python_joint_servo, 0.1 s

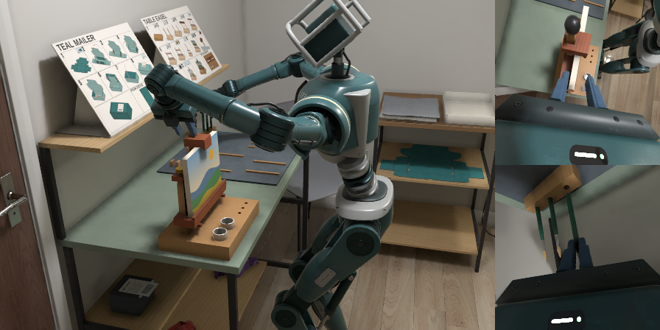R joints 100 54 -121 74 -135 38 -103, 679 -470 152, 75 -31 -58, 38 92 0, 8. L joints -16 108 34 92 -37 96 109, 381 358 366, 1 -58 -82, -100 0 -1, 32. Torso joints 374. Base. Camera -198 1585 835, 29 -87 -39, -95 -30 -3
right.servo_j([1.741, 0.939, -2.104, 1.298, -2.359, 0.659, -1.805])
right.gripper.move(0.008)
left.servo_j([-0.275, 1.886, 0.591, 1.601, -0.643, 1.673, 1.894])
left.gripper.move(0.032)
torso.move(0.374)
base.move(0.000, 0.000, 0.000)

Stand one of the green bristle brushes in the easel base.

right.servo_j([1.762, 0.944, -2.102, 1.305, -2.334, 0.672, -1.833])
right.gripper.move(0.000)
